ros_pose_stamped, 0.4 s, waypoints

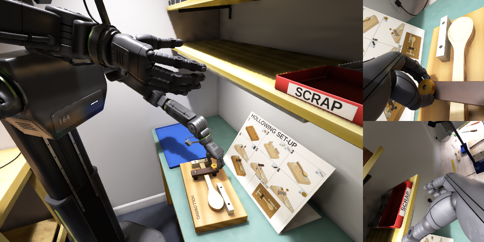R 515 -77 646, 74 65 -16, 59 -75 -29, 81, tips 13 -10 103, 18 89 104, 3 90 105, -11 90 102, -24 88 86. L 492 251 101, -1 1 -100, -93 37 1, 22, tips 10 -22 104, 20 -56 105, 5 -57 105, -8 -34 53, -18 -33 48. Base. Camera 619 -371 703, -34 80 -49, 93 35 -8
right_pose: {position: {x: 0.5148, y: -0.0773, z: 0.6459}, orientation: {x: -0.746, y: -0.157, z: -0.565, w: 0.317}}
right_gripper: {position: 0.0806}
right_thumb: {thumb_x: 0.0125, thumb_y: -0.0104, thumb_z: 0.1033}
right_index: {index_x: 0.0178, index_y: 0.0890, index_z: 0.1043}
right_middle: {middle_x: 0.0033, middle_y: 0.0896, middle_z: 0.1053}
right_ring: {ring_x: -0.0106, ring_y: 0.0899, ring_z: 0.1022}
right_little: {little_x: -0.0236, little_y: 0.0879, little_z: 0.0858}
left_pose: {position: {x: 0.4922, y: 0.2509, z: 0.1010}, orientation: {x: -0.560, y: 0.828, z: 0.007, w: 0.001}}
left_gripper: {position: 0.0223}
left_thumb: {thumb_x: 0.0099, thumb_y: -0.0217, thumb_z: 0.1040}
left_index: {index_x: 0.0195, index_y: -0.0563, index_z: 0.1052}
left_middle: {middle_x: 0.0050, middle_y: -0.0570, middle_z: 0.1054}
left_ring: {ring_x: -0.0084, ring_y: -0.0336, ring_z: 0.0527}
left_little: {little_x: -0.0176, little_y: -0.0331, little_z: 0.0476}
base: {forward: 0.0000, left: 0.0000, turn_left: 0.000}

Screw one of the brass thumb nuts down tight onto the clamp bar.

right_pose: {position: {x: 0.5151, y: -0.0809, z: 0.6456}, orientation: {x: -0.745, y: -0.156, z: -0.565, w: 0.317}}
left_pose: {position: {x: 0.4923, y: 0.2526, z: 0.1020}, orientation: {x: -0.086, y: 0.996, z: 0.001, w: 0.002}}
left_gripper: {position: 0.0072}
left_thumb: {thumb_x: 0.0149, thumb_y: -0.0327, thumb_z: 0.1020}
left_index: {index_x: 0.0189, index_y: -0.0501, index_z: 0.1038}
left_middle: {middle_x: 0.0051, middle_y: -0.0501, middle_z: 0.1033}
left_ring: {ring_x: -0.0084, ring_y: -0.0337, ring_z: 0.0511}
left_little: {little_x: -0.0176, little_y: -0.0331, little_z: 0.0456}
base: {forward: 0.0001, left: -0.0002, turn_left: -0.001}
